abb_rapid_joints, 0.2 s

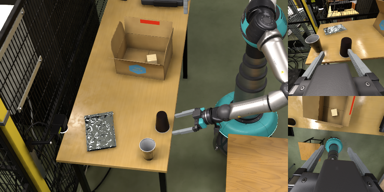R joints 113 22 -82 100 -65 102 -98, 338 -11 363, 0 0 -100, 0 -100 0, 80. L joints 109 121 -141 111 74 -1 -8, 337 464 102, 88 0 -47, -1 -100 -1, 80. Torso joints 225. Camera 195 1522 1603, 16 -62 -77, -98 -15 -8
T_ROB_R: MoveAbsJ [113.3,22.4,-81.7,100.0,-65.3,102.4,-98.1], vmax, fine, tool0;
T_ROB_R: g_MoveTo 80.0;
T_ROB_L: MoveAbsJ [109.5,120.6,-141.0,110.5,73.9,-1.1,-7.8], vmax, fine, tool0;
T_ROB_L: g_MoveTo 80.0;
Set_torso [225.4];

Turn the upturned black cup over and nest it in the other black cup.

T_ROB_L: MoveAbsJ [109.0,120.5,-141.0,110.5,74.2,-0.4,-7.6], vmax, fine, tool0;
